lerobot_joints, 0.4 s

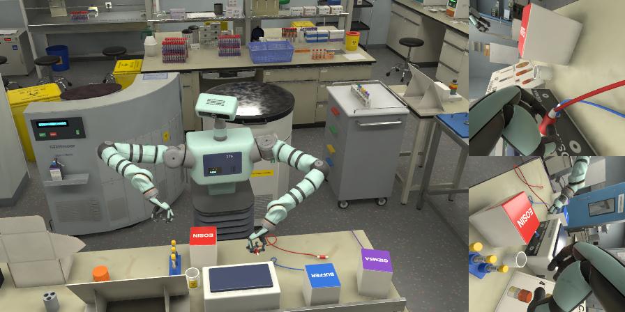R joints 29 106 -19 128 114 -46 -26, 420 -306 251, 44 -16 -88, 34 94 0, 19, tips 14 17 90, 14 62 91, 5 36 62. L joints 82 59 -86 105 86 -30 -25, 525 82 123, 51 -1 -86, 3 100 0, 3, tips 15 -28 90, 15 -50 92, 5 -38 52. Torso joints 286. Base. Camera 1919 -198 1427, -86 12 -50, 14 99 -1
{"right_j1.pos": 29.2, "right_j2.pos": 105.5, "right_j3.pos": -19.2, "right_j4.pos": 128.4, "right_j5.pos": 114.2, "right_j6.pos": -45.8, "right_j7.pos": -25.7, "right_grip.pos": 24, "right_thumb_x.pos": 14.2, "right_thumb_y.pos": 17.5, "right_thumb_z.pos": 90.4, "right_index_x.pos": 13.7, "right_index_y.pos": 61.7, "right_index_z.pos": 91.3, "right_middle_x.pos": 5.3, "right_middle_y.pos": 36.5, "right_middle_z.pos": 62.4, "left_j1.pos": 81.8, "left_j2.pos": 59.1, "left_j3.pos": -86.5, "left_j4.pos": 104.7, "left_j5.pos": 85.7, "left_j6.pos": -29.8, "left_j7.pos": -25.1, "left_grip.pos": 4, "left_thumb_x.pos": 15.0, "left_thumb_y.pos": -27.7, "left_thumb_z.pos": 89.9, "left_index_x.pos": 15.2, "left_index_y.pos": -49.7, "left_index_z.pos": 91.8, "left_middle_x.pos": 5.4, "left_middle_y.pos": -37.9, "left_middle_z.pos": 52.2, "t1.pos": 285.9, "forward.pos": 0.0, "left.pos": 0.0, "turn_left.pos": 0.0}

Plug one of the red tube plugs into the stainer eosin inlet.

{"right_j1.pos": 28.0, "right_j2.pos": 106.8, "right_j3.pos": -19.1, "right_j4.pos": 128.0, "right_j5.pos": 115.5, "right_j6.pos": -44.0, "right_j7.pos": -28.0, "right_grip.pos": 24, "right_thumb_x.pos": 14.2, "right_thumb_y.pos": 17.4, "right_thumb_z.pos": 90.4, "right_index_x.pos": 13.6, "right_index_y.pos": 61.7, "right_index_z.pos": 91.2, "right_middle_x.pos": 5.3, "right_middle_y.pos": 36.5, "right_middle_z.pos": 62.4, "left_j1.pos": 82.0, "left_j2.pos": 58.6, "left_j3.pos": -86.5, "left_j4.pos": 104.8, "left_j5.pos": 84.9, "left_j6.pos": -30.3, "left_j7.pos": -23.7, "left_grip.pos": 0, "left_thumb_x.pos": 17.1, "left_thumb_y.pos": -48.8, "left_thumb_z.pos": 76.8, "left_index_x.pos": 20.1, "left_index_y.pos": -28.9, "left_index_z.pos": 76.2, "left_middle_x.pos": 5.5, "left_middle_y.pos": -37.9, "left_middle_z.pos": 52.1, "t1.pos": 285.9, "forward.pos": 0.2, "left.pos": -0.8, "turn_left.pos": 0.0}
